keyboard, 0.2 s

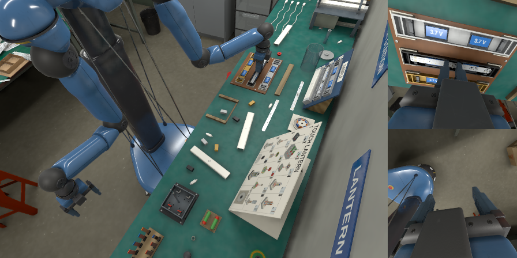R -524 840 240, -2 100 -5, -61 -5 -79, 94. L 252 876 942, 0 100 1, -50 0 -86, 18. Base. Camera 908, -10 83 55, 99 12 0

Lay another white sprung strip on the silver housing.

L> r12 s5
